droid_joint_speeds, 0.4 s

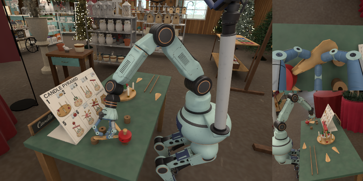R joints -18 26 106 57 31 13, 467 291 62, 13 55 -82, 74 -60 -29, 28, tips 0 -25 132, 15 8 129, -19 13 132. Torso joints 139. Base. Camera 292 836 624, 4 -88 -47, -100 -6 2

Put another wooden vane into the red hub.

[0.00, -0.02, 0.05, 0.05, -0.02, -0.05, 0.94, 0.000, 0.009, -0.003, -0.011, -0.005, -0.002, 0.009, -0.008, -0.004, 0.000, 0.000, 0.000, 0.000]
